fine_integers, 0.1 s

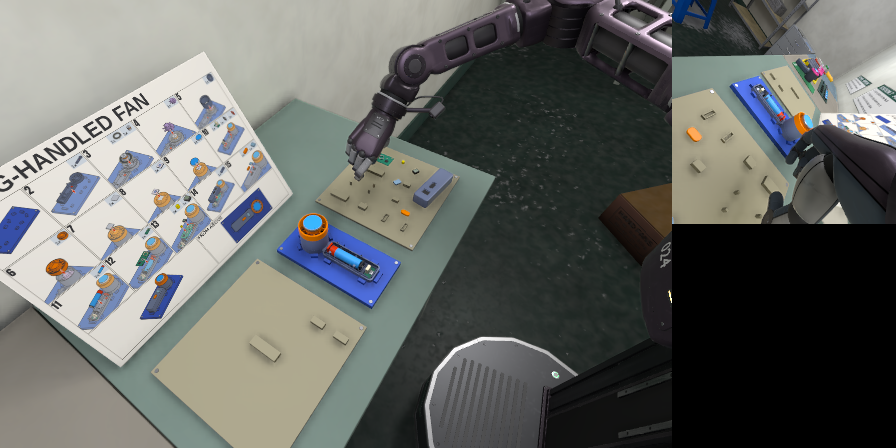R 546 -148 72, 20 0 -98, 12 99 2, 22, tips 13 15 91, 13 63 92, 6 37 63, -8 34 55, -18 33 50. Base. Camera 380 333 561, 27 -55 -79, -91 -42 -2
54636,-14824,7206,1809,29385,111,2191,1338,1531,9068,1344,6276,9206,561,3689,6258,-792,3411,5521,-1801,3259,4999,0,0,0

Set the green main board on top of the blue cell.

54970,-20655,6652,2137,30161,281,2162,1316,1579,9068,1327,6280,9199,562,3690,6268,-792,3411,5526,-1790,3261,4941,-1,3,-1
